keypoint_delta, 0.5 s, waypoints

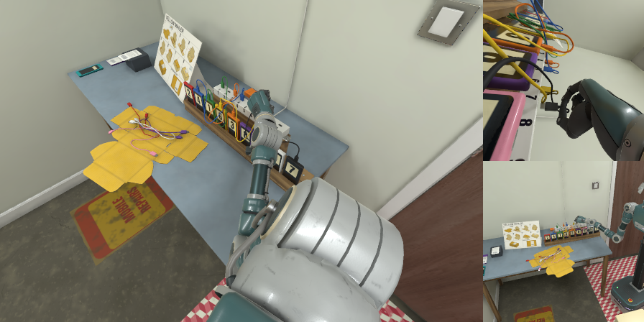R 94 492 659, 53 30 79, -71 -36 61, 0, tips 19 40 106, 21 49 107, 7 45 62, -10 43 55, -22 42 51. Base. Head -58 52. Camera 1506, 0 79 62, 100 0 0

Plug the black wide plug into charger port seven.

R498507500501497500502496500t500508496i500493496r500500500l500500500 B500500500
